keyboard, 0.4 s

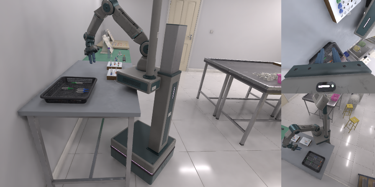R -373 320 1232, 25 79 -56, 82 -48 -30, 26. Base. Camera 465, 3 43 90, 100 -8 0

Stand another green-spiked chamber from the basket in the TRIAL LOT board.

> a61 f9 s73 i17 e19 l9
